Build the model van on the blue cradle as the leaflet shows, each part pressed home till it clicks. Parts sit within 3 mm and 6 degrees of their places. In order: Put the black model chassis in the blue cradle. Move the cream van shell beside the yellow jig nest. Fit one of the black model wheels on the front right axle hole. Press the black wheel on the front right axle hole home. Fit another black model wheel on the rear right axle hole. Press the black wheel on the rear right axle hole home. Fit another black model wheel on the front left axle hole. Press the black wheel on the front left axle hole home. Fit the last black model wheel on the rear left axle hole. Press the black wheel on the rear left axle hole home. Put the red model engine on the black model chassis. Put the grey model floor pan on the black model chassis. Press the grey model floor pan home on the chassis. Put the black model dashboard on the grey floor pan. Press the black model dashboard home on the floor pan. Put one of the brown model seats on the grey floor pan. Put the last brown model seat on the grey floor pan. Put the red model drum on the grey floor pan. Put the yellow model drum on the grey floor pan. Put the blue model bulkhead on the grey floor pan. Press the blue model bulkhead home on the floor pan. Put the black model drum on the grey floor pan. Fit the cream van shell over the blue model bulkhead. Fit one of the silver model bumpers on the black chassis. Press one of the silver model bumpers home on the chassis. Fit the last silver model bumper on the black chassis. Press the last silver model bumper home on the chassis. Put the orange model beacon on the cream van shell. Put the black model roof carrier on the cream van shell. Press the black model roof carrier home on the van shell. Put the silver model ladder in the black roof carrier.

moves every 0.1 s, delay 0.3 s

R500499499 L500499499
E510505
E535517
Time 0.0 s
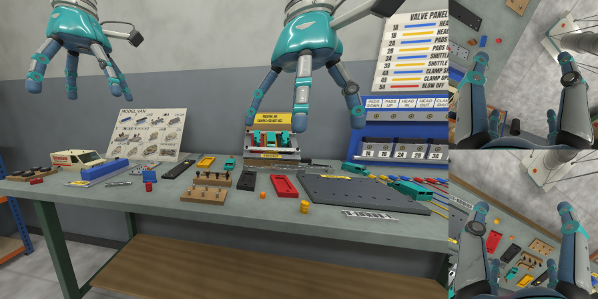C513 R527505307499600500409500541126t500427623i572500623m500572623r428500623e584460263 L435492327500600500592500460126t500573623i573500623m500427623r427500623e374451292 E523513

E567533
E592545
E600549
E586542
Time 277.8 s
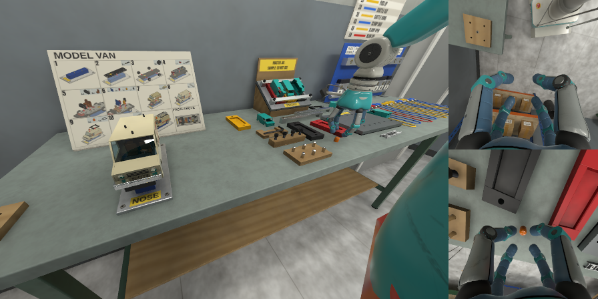C532 R597555361500600500600500492031t500478623i522500623m500522623r478500623e616451312 L400504235500600500598500481044t500529623i529500623m500472623r471500623e382434167 E459532

R500505500t500504500i496500500m500495500r506500500
R501503500t500504500i496500500m500495500r506500500
Rt500504500i495500500m500495500r506500499
Rt500504500i495500500m500495500r506500499
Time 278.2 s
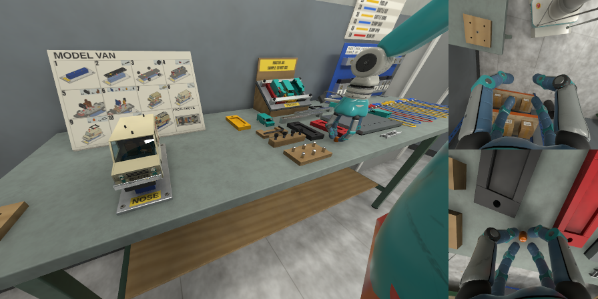C532 R597560361500600500600500492021t500483623i518500623m500517623r484500624e615453314 L400504235500600500598500481044t500529623i529500623m500472623r471500623e382434167 E459532

R500499499t500504500i495500500m500495500r506500500
Rt500499500i500500499m500495500r501500500
Rt500507496i489500494m500490494r511500494
Rt500520487i471500479m500473479r528500478
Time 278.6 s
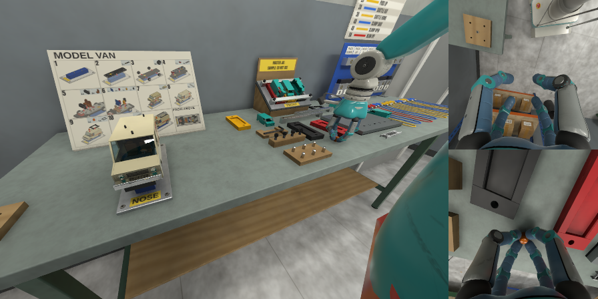C532 R597560361500600500600500492012t500487623i514500624m500512624r489500624e615453315 L400504235500600500598500481044t500529623i529500623m500472623r471500623e382434167 E459532

Rt500529477i460500464m500463463r538500461
Rt500531474i459500459m500462460r539500457
R498493499500499500500m500463463r538500460
R494482498500498500500t500530475
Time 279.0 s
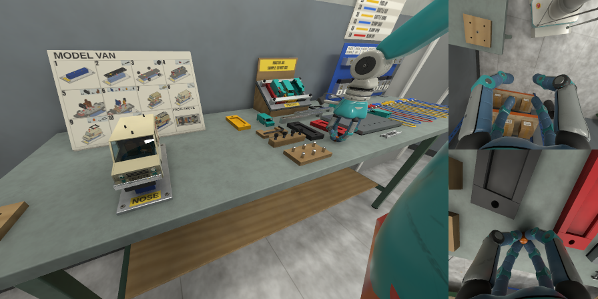C532 R597560360500600500600500492007t500488623i513500623m500509622r492500622e615454315 L400504235500600500598500481044t500529623i529500623m500472623r471500623e382434167 E459532

R484476497500496500500
R469477494500492500500
R456480492500488500500
R447482491500484500500
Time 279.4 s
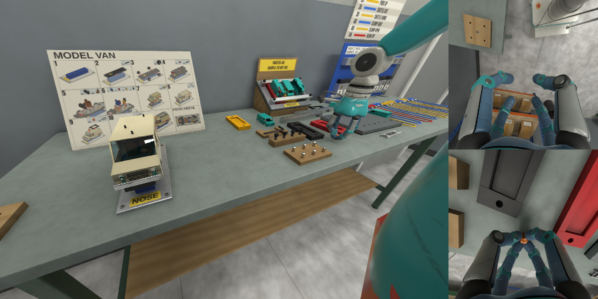C532 R595556360500600500600500494006t500489622i512500622m500508621r492500622e616451312 L400504235500600500598500481044t500529623i529500623m500472623r471500623e382434167 E459532

R442484490500480500500
R440485489500477500500
R439485488499475500500
R439485486499474500500e478511524
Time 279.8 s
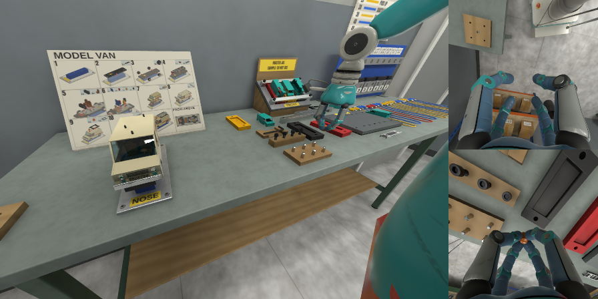C532 R575548357500600500599500514006t500489622i512500622m500508621r492500622e614452315 L400504235500600500598500481044t500529623i529500623m500472623r471500623e382434167 E459532

R439486485500472500500e472509526
R440486484500471500500i459499459m501464464r537499461
R440485482499470500500
R441485480499470501500
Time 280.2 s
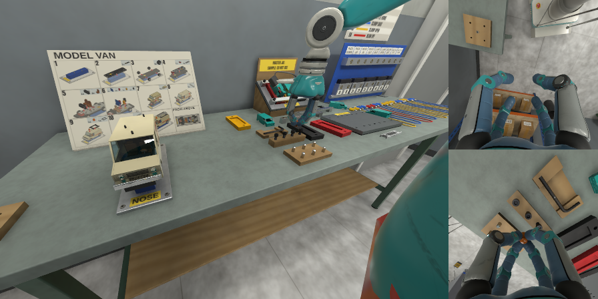C532 R548542352500600500586500550006t500489622i512500622m500508621r492500622e604456325 L400504235500600500598500481044t500529623i529500623m500472623r471500623e382434167 E459532

R442486480500470501500
R442486479500471500500t500530474i459499459m501464464r537499461e452505520
R441485478500471500500i459499459m501464464r537499462
R442485477500471501500i459499459m501464464r537499462
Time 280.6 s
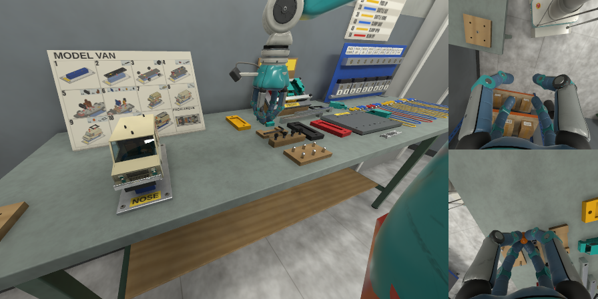C532 R522536344500600499555501583006t500489622i512500622m500509621r492500622e587461336 L400504235500600500598500481044t500529623i529500623m500472623r471500623e382434167 E459532

R443486476500473501500i459499459m501464464r537499462
R443486475500474501500i459499459m501464464r537499462
R445486475500476500500i459499459m501464465r537499462
R447487476500478500500i459499459m501464465r537498462e445499495
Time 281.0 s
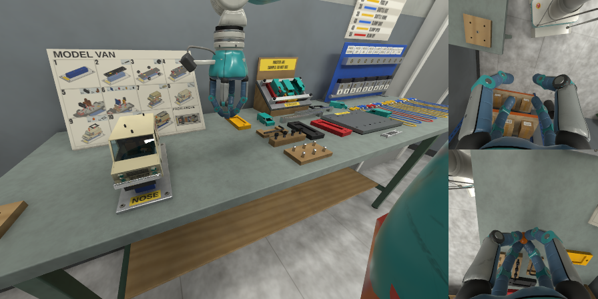C532 R496530335500600499514501599006t500489622i512500622m500509621r492500622e564462342 L400504235500600500598500481044t500529623i529500623m500472623r471500623e382433167 E459532

R451489478500482501500i459499459m501464465r537498462e449497491
R456491480500485501500i459498459m501464465r537498462
R462495482500488500500t501530475i459498459m501464465r537498462
R468498485500491501500t501530475i459498459m502464465r537498462
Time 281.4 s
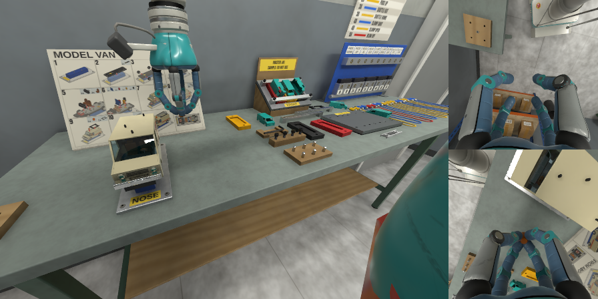C532 R472526325500600499479501598006t500489622i512500622m500509621r492500622e539462340 L400505235500600500598500481044t500529623i529500623m500472623r471500623e382434167 E459532

R477505489500494501500i459498458m502464464r537498462
R488511494i459498458m502464465r537498462
R496512498t501530474i459498458m502464465r537498462
Rt501530474i459498458m502464465r537498462
